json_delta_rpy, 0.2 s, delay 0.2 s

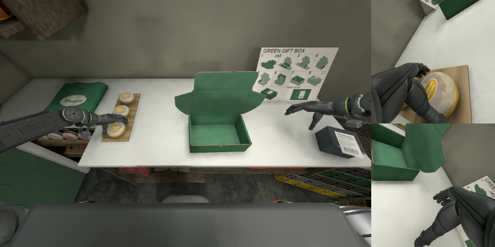R 436 -480 978, 0 0 -100, 80 60 0, 81, tips 13 -10 103, 18 89 104, 4 89 105, -10 90 103, -23 85 87. L 473 364 851, 0 0 -100, -66 75 0, 81, tips 13 25 94, 18 -102 96, 3 -102 98, -10 -102 94, -24 -99 77. Base. Head 0 55. Camera 125 0 1400, 57 0 -82, 0 -100 0

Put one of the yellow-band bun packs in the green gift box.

{"left": {"thumb": {"thumb_x": -0.9, "thumb_y": 2.0, "thumb_z": -1.2}, "index": {"index_x": 0.0, "index_y": -2.0, "index_z": -1.3}, "middle": {"middle_x": 0.0, "middle_y": -1.7, "middle_z": -0.9}}}
